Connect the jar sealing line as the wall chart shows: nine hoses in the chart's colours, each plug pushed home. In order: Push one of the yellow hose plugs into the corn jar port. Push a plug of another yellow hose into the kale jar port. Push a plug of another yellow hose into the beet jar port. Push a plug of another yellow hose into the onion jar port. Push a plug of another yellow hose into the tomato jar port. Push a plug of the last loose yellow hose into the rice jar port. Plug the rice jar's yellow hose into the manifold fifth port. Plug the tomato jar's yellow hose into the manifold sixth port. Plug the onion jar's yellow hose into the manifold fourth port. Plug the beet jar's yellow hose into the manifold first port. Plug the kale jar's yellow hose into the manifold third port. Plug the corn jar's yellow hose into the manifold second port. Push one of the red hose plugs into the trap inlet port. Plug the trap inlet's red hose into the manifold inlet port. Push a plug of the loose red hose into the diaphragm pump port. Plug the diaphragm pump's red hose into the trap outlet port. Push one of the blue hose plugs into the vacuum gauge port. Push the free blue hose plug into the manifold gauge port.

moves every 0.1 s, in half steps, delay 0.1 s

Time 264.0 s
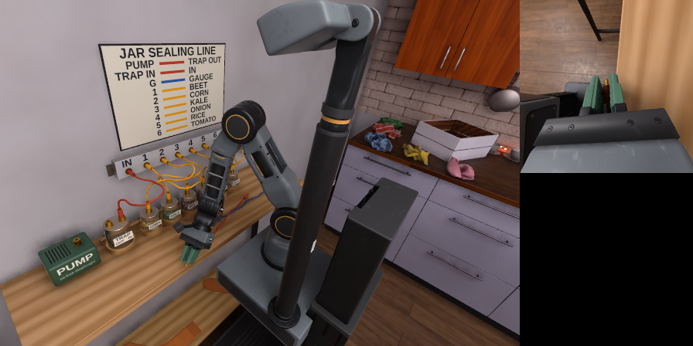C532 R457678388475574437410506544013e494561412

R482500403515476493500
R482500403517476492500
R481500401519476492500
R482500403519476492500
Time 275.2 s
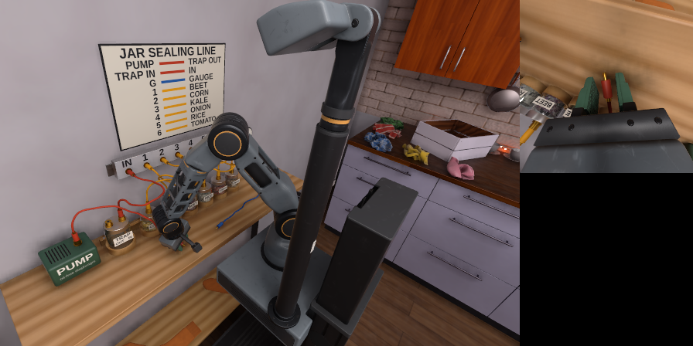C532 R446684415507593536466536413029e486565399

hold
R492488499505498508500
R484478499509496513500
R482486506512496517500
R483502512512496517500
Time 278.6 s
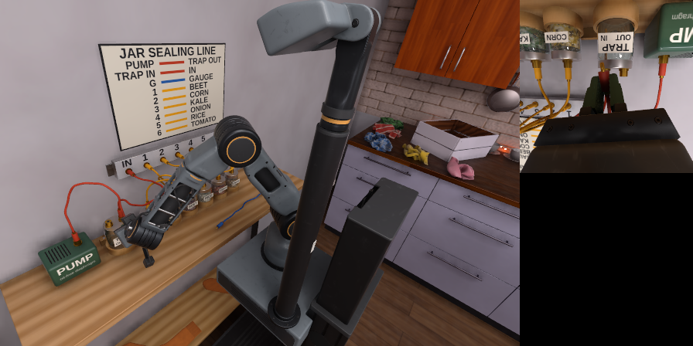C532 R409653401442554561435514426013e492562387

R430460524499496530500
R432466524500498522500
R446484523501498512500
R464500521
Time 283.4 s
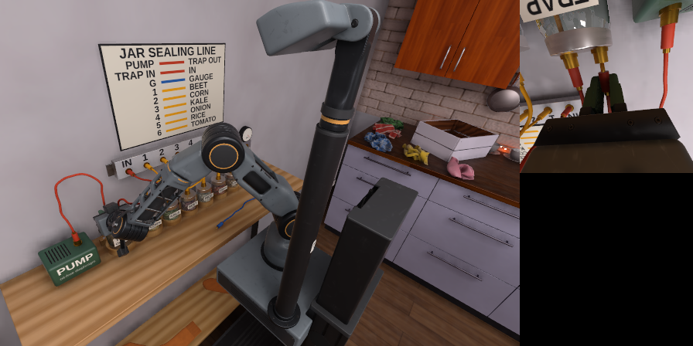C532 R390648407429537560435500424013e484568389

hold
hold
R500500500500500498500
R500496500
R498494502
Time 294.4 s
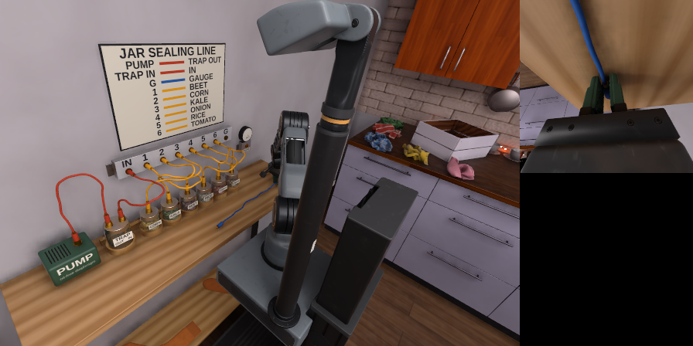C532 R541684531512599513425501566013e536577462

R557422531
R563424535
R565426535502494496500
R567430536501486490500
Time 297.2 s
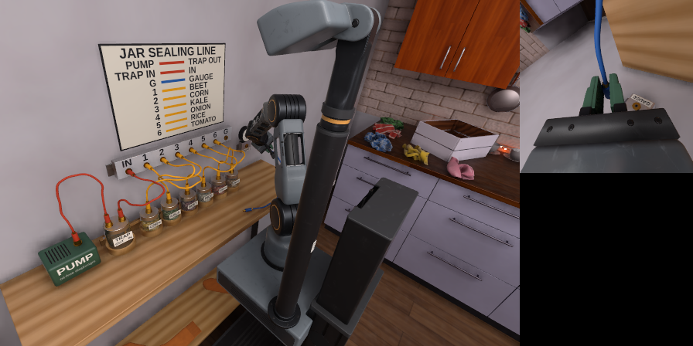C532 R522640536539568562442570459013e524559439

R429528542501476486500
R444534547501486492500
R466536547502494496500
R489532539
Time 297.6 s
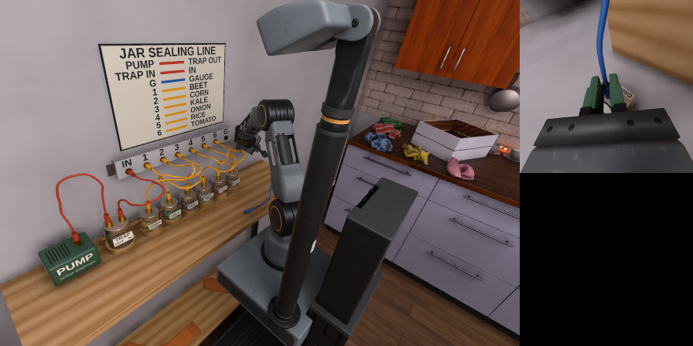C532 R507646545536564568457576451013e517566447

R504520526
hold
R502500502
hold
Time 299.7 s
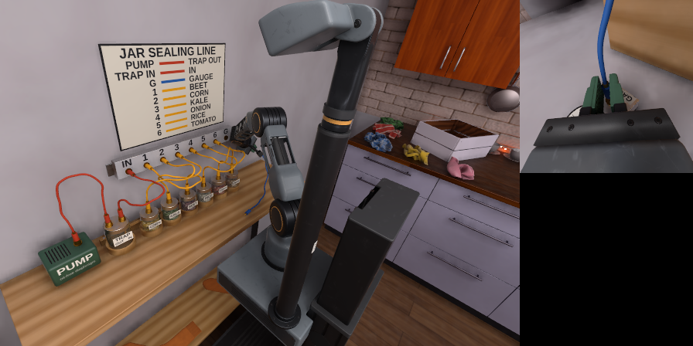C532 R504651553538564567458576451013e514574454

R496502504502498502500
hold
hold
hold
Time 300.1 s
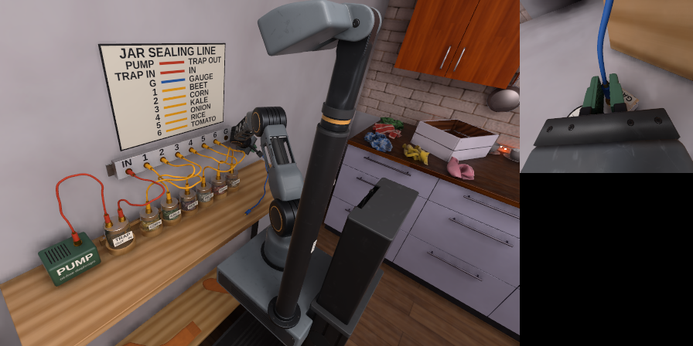C532 R504651553537564568458577451013e514574454

R496500504
hold
R498500502
R502498498
R504498496502498502500
R503498494
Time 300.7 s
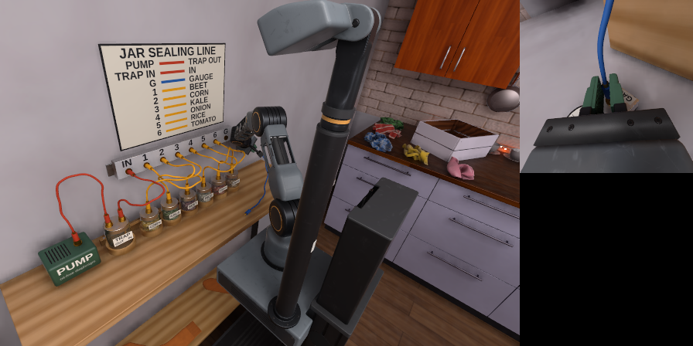C532 R504651553537564568458576451013e514573454

R500496496500498500500
R496496500500498500500
R494498503
R492500505
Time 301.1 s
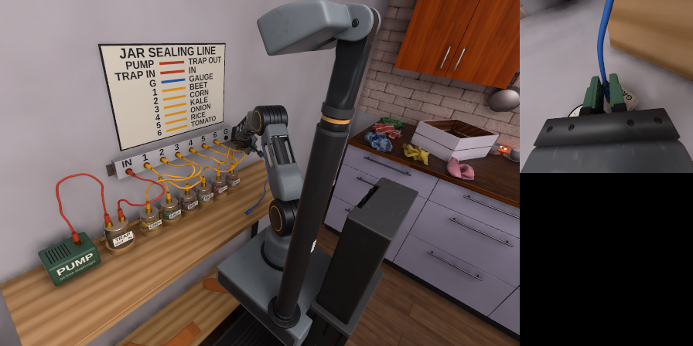C532 R504650552535563569459577451013e515572453

R493502507
R493500507
R491500509
R489500511
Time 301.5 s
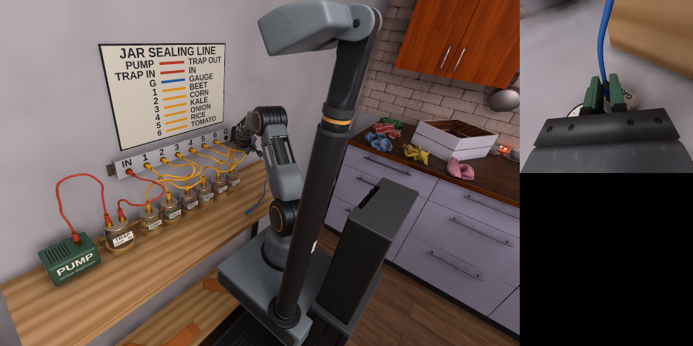C532 R503650553536563569458577451013e514573453

R485500511
R483500514
R483500515502496502500
R496502504500498500500 B500500500
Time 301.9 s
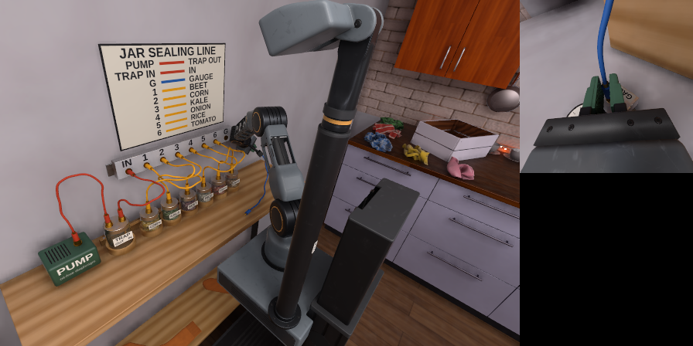C532 R503650553537564568458577451013e514573454

hold
hold
hold
hold
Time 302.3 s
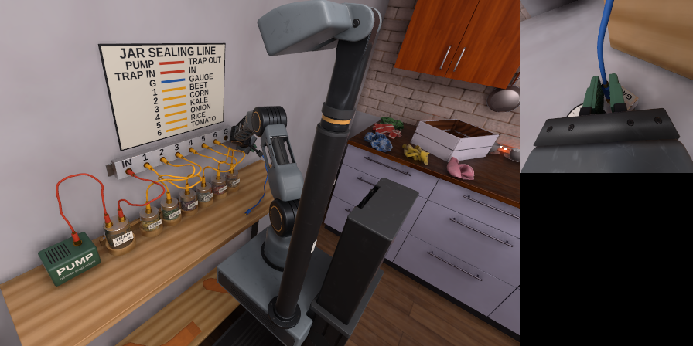C532 R503650553537564568459577451013e514573454

hold
R496500502502496502500
R500500500
R504500498
R506500497
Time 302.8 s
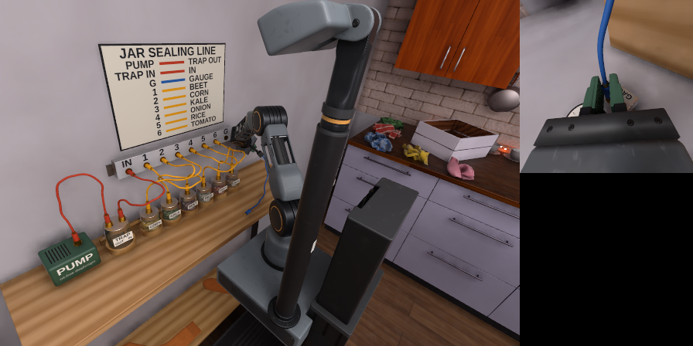C532 R503650553535563569459577451013e514573453

R508504499
R504506504
R501506506
R497502506
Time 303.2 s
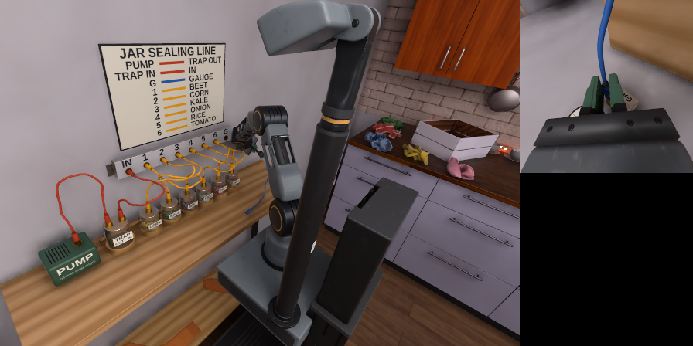C532 R505651553535563569459577451013e515572453

R493500507
R491498507
R491498507
R491498509
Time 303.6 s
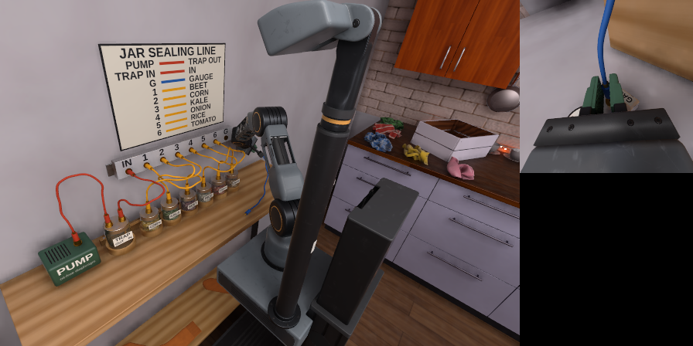C532 R504651554536563569459577451013e514574454

R489500511502498502500
R487500511
R485500513
R481498516
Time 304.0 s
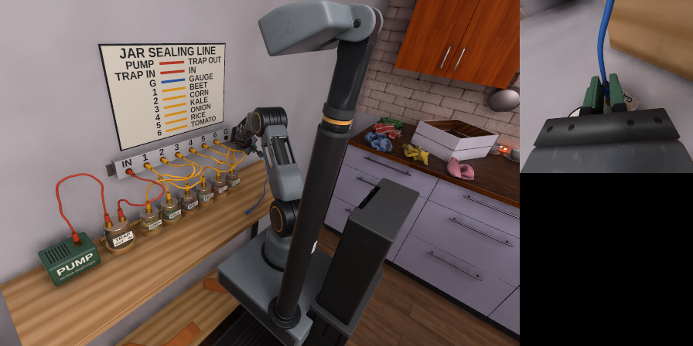C532 R504651554536563568458577451013e514574454

hold
R496502504502498502500
hold
hold
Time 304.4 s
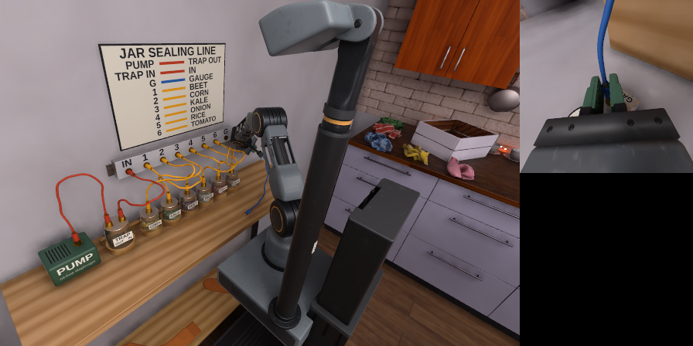C532 R504651554536563568458577451013e514574454

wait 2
R494500505500498500500
R496498502
R500498500502496502500
R504498496
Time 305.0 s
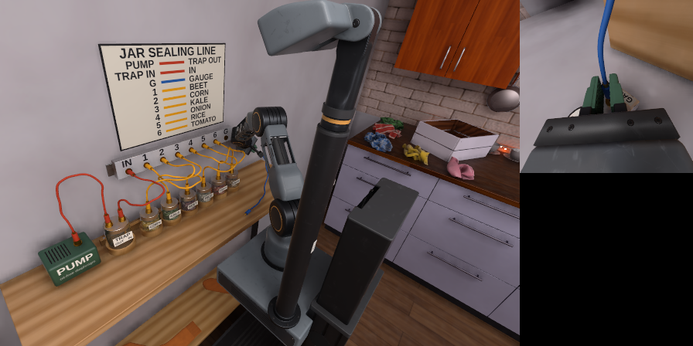C532 R504651554536563568458577451013e514574454

R503498492500500500500
R499498492
R495498492498502498500
R494498497
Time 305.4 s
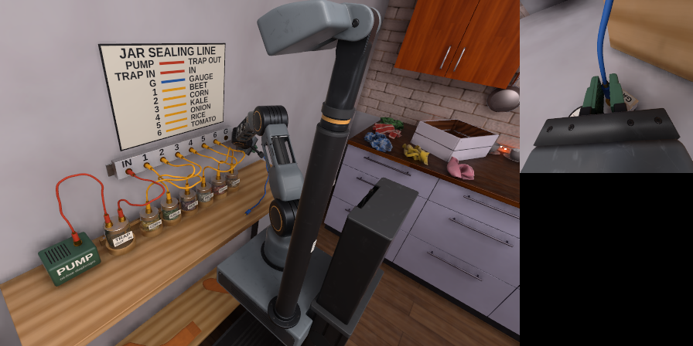C532 R504651552535563569459577451013e515572453

R494500503
R493502507
R493500507
R493498507
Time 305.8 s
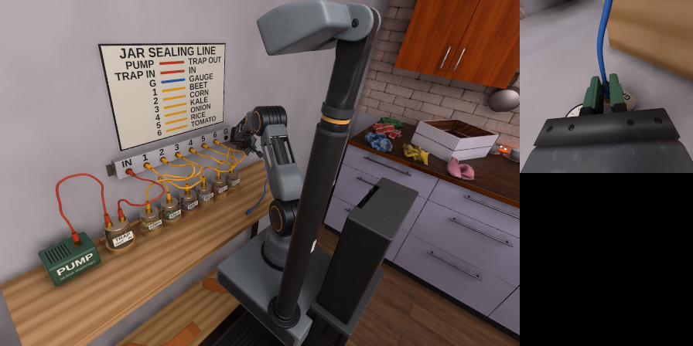C532 R503651553536563569459577451013e514573453

R492498505
R492498505
R488498505
R489498507
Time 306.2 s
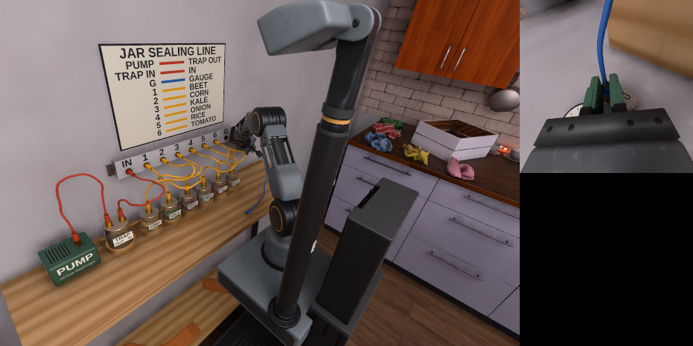C532 R503651553536564568459577451013e513574454

R489498507
R489498507
R487498509
R485498511
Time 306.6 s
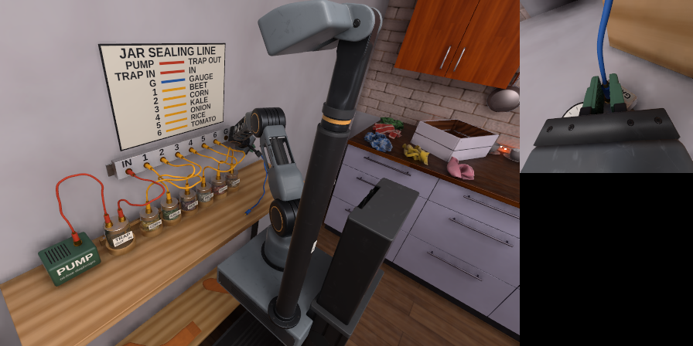C532 R502651554537564568459577451013e513575455

R481498514502496502500
R479498516
R481498514
R498500500500498500500
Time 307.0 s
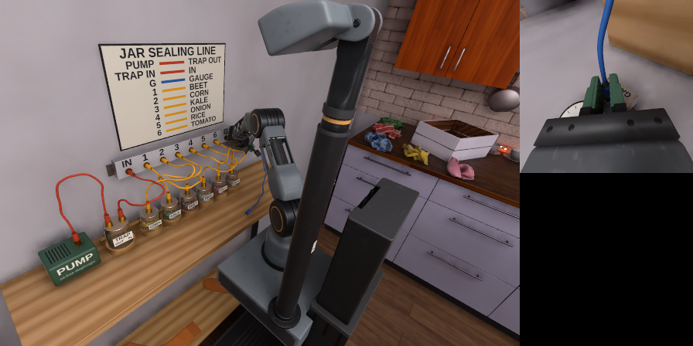C532 R501651555537564568459577451013e512576455

hold
hold
hold
hold
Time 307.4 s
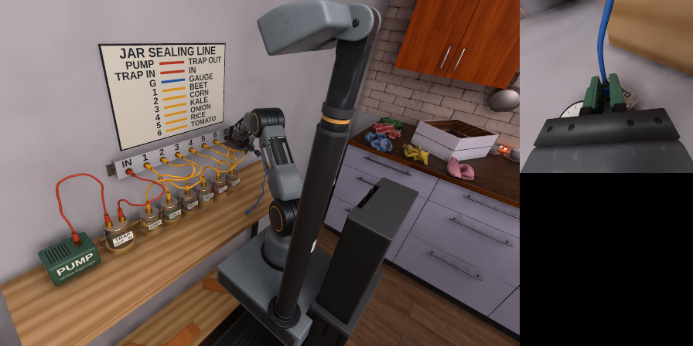C532 R501651555537563568459577451013e512575455

R496500500
R500500500500500500500
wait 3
R500500500500500500516
hold
hold
R500500500
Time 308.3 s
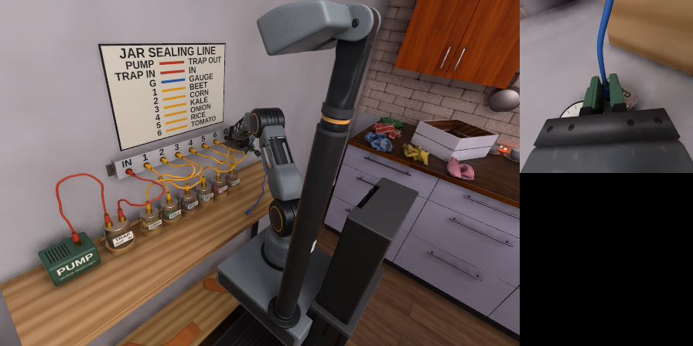C532 R501651555537563568459577451017e513575455

hold
hold
R499494492500498500500
R498480472502498502500
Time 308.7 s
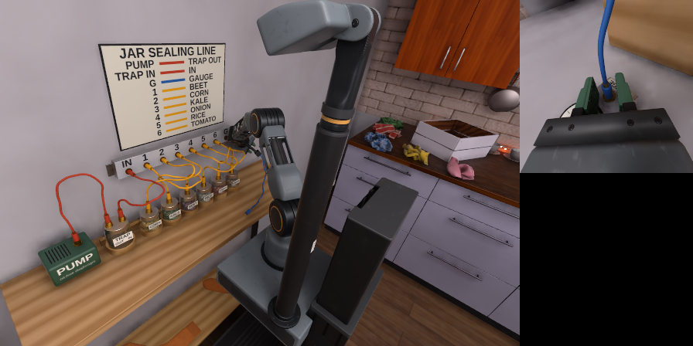C532 R501651555537563568459577451029e513575455

R504468448498498502500
R526468426490496499500
R545474420482492496500
R552484427473490492500
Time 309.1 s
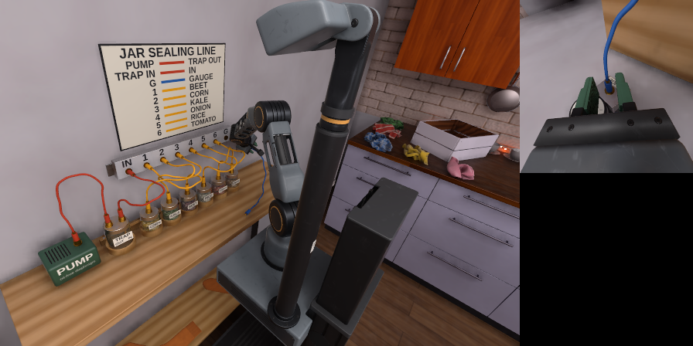C532 R504645542535566566460575446029e516566447

R551492435467488491500
R549496440463488489500
R549496444463488489500
R547496444463486491500
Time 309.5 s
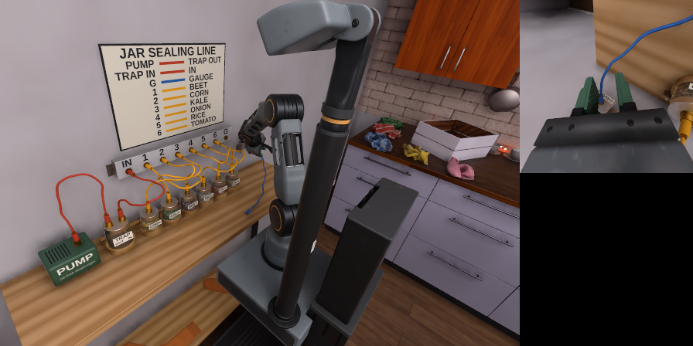C532 R515643528534578552471562427029e523558437

R547496444463484491500
R549494444467482493500
R550494446469480495500
R548494446470476499500
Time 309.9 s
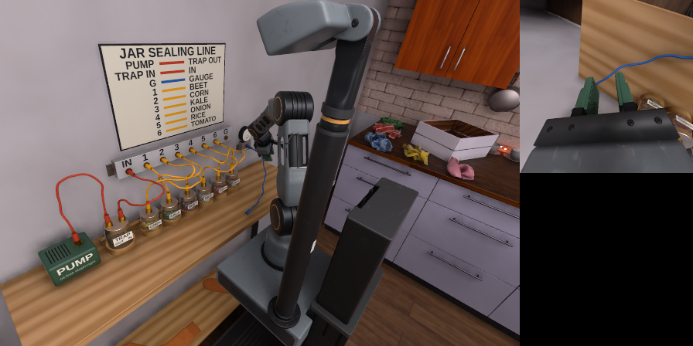C532 R525642516533587536484543411029e528554430

R546494446470474501500
R546494446472472500500
R546494446474472500500
R543496444474472500500
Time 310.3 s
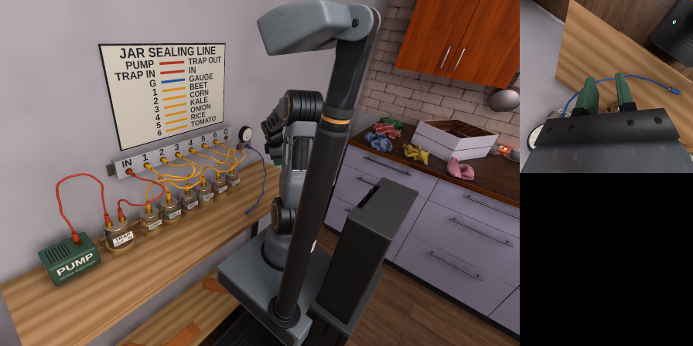C532 R535641504527593523503523403029e533550422

R539498440474472502500
R529504437476470506500
R514510435477470508500
R493520436479468508500
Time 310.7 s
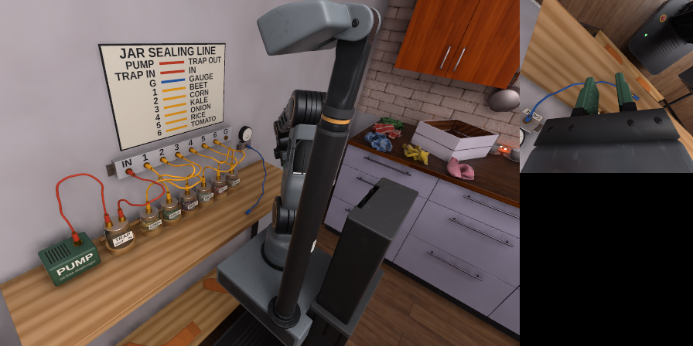C532 R542641491520597511524506403029e536548414

R471528446479468508500
R454532456479468510500
R445532467481468510500
R441534473487466511500
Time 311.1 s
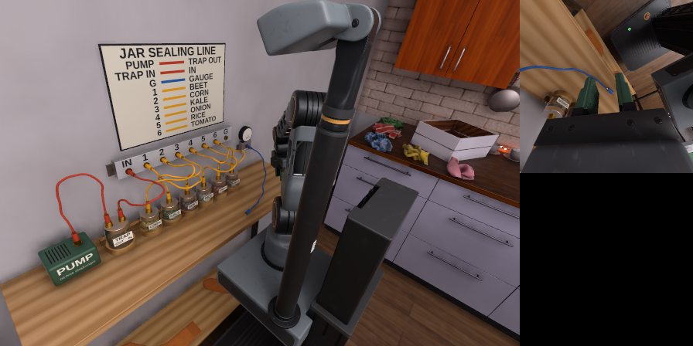C532 R535647480512599500546494412029e536548411

R440534479493466513500
R440534481497464512500
R438534481497464512500
R434536478497464514500
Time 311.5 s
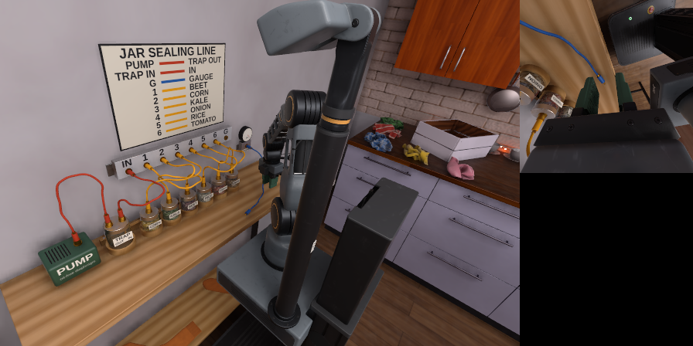C532 R523654475504600497568495427029e534548414

R432542478497468512500
R430548478499476510500
R438552481499486506500
R463548487
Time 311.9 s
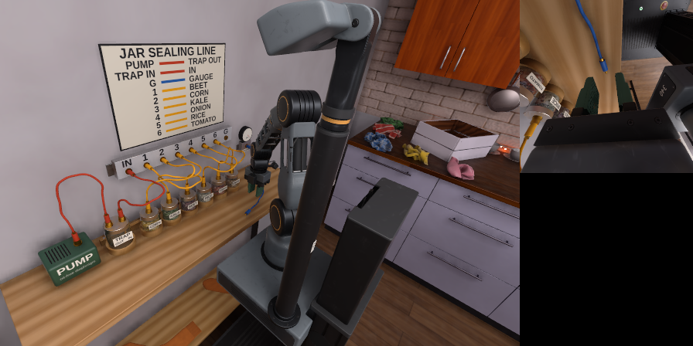C532 R508663470498600495582499443029e530550419

R484536495500498502500
R496518498
hold
hold
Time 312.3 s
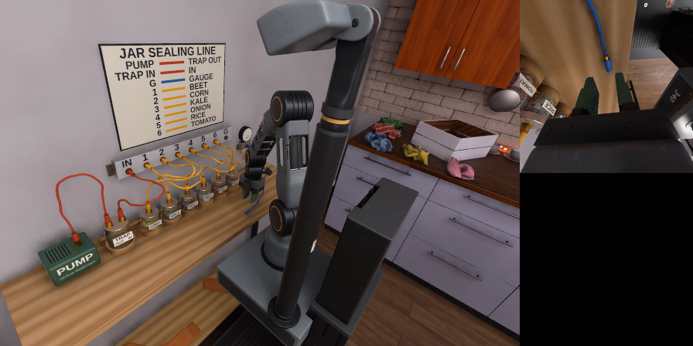C532 R505670469497600494583500445029e526552425

hold
R504518500498500502513
R508536499494498505500
R510546497490496505500
R510548497489494507500
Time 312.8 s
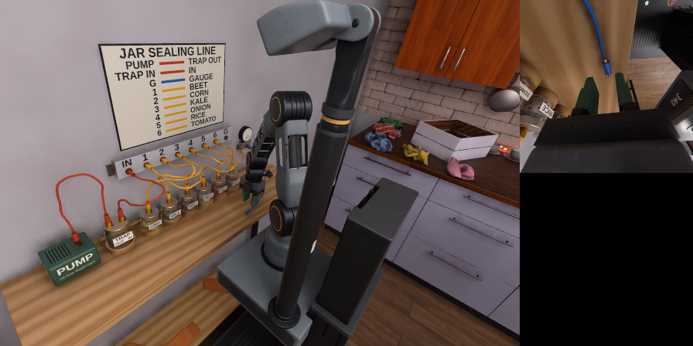C532 R505673469495600493584500445031e525553429

R510550495491494507500
R508548497494496505500
R504538498
R502526498
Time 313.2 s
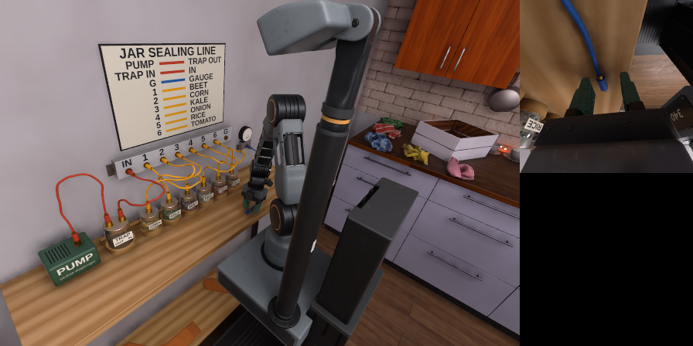C532 R507684468491599486586500448042e524559439

R500512500
R500506500
hold
hold
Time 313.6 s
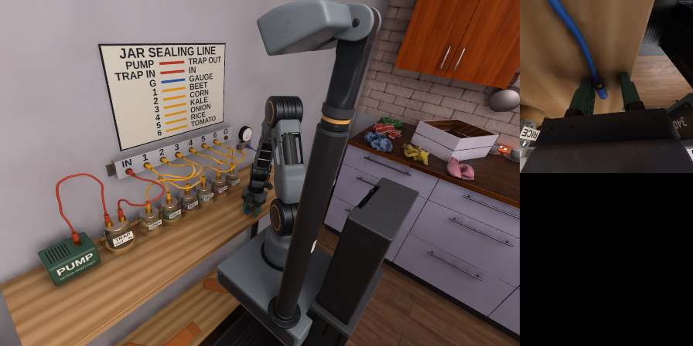C532 R507687468492599485586500448042e523560442

R500506500500500502460
R500506500500500502460
R500506500498500502460
hold
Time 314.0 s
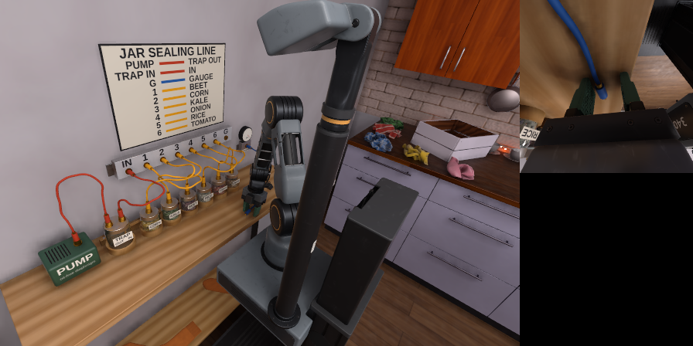C532 R507687468491599486586500448042e523560441

hold
R496506502500500500467
R492506503
hold
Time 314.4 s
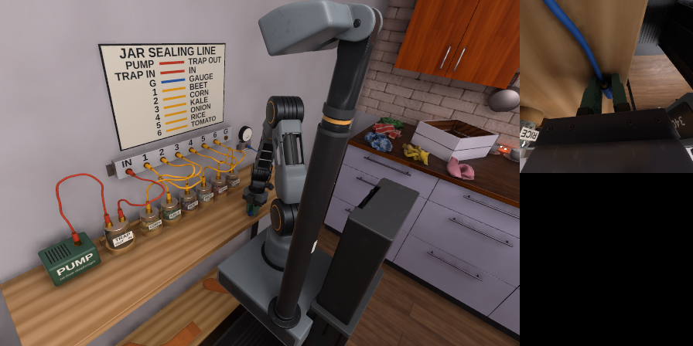C532 R508687468492599485585499448014e524561442

hold
hold
R498492498
R502468498
R515438491
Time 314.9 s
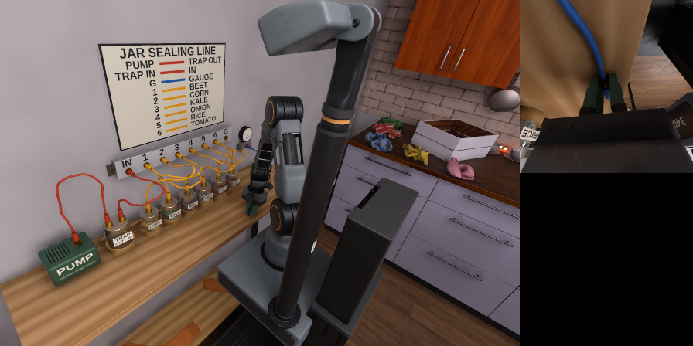C532 R508686468491599485586500448013e523560441

R531418481
R542410472
R547408468
R548406470
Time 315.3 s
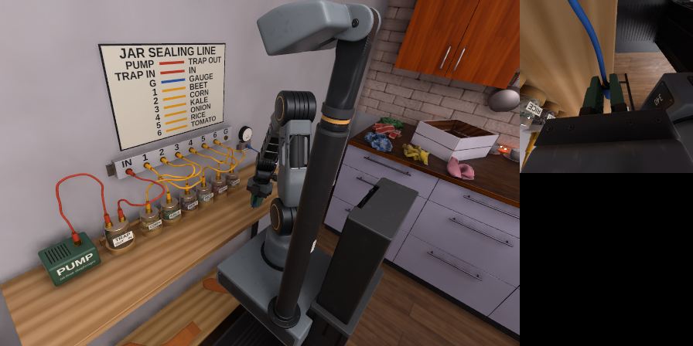C532 R513670464491599485586500448013e530551425

R544404476
R533402489
R521400506500502498500
R508404523500510498500
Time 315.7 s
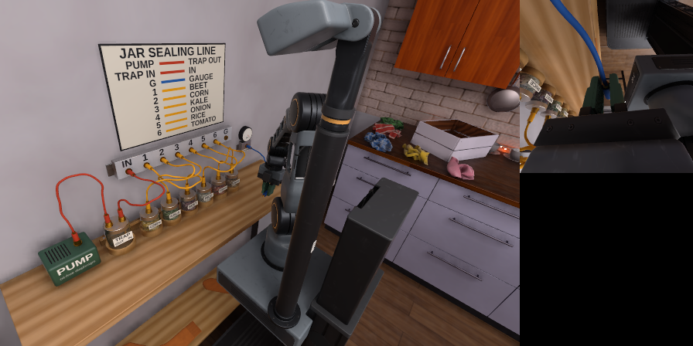C532 R522650460490598486586501448013e536547402

R495414535500522498500
R487430539500532500500
R483442540500536500500
R481450538500538498500
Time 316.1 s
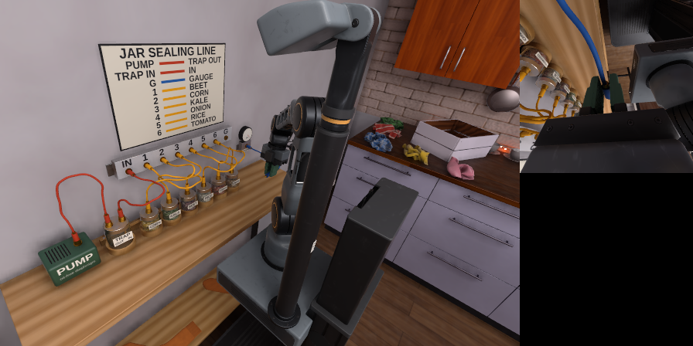C532 R522631466490599487577500436013e537547396

R481454540502538498500
R481456540502538500500
R481456538502538500500
R479456538502538500500
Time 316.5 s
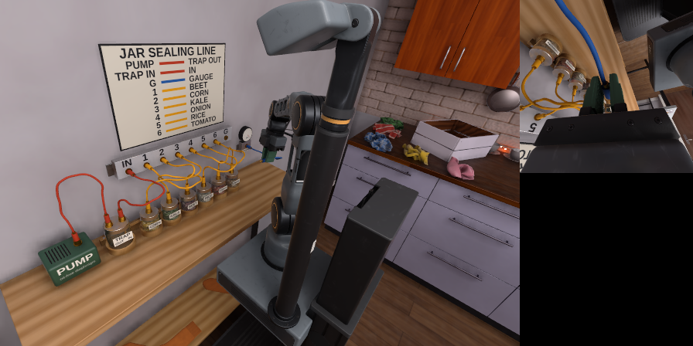C532 R518621474488599491556500417013e537547399

R479456538500538500500
R478458542500538500500
R476462544502536500500
R474470544502536500500
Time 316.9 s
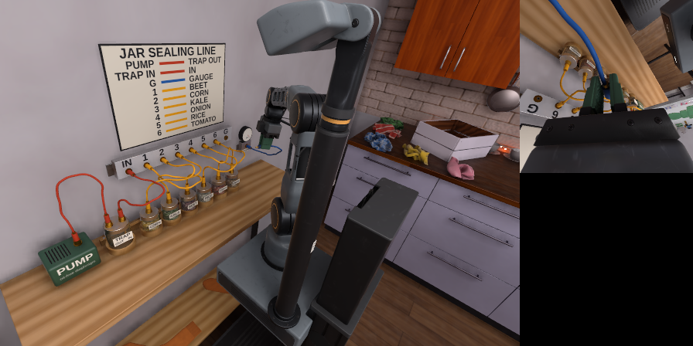C532 R513612483486599496530500405013e536547403

R470476545500538502500
R466482547500538502500
R462490549502538502500
R462500549502538502500
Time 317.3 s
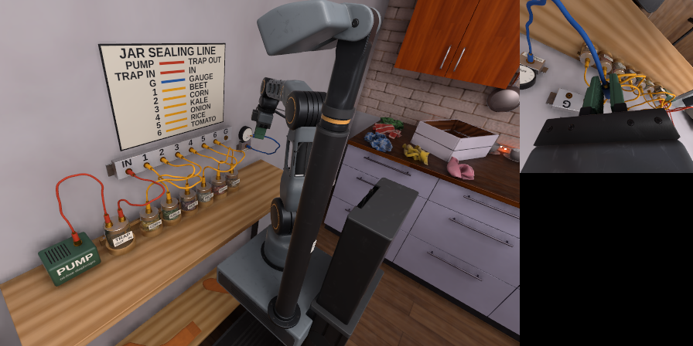C532 R507606493486599500503500400013e534548411

R462510547500538502500
R462518543500536502500
R459524542502536502500
R461528539502538504500
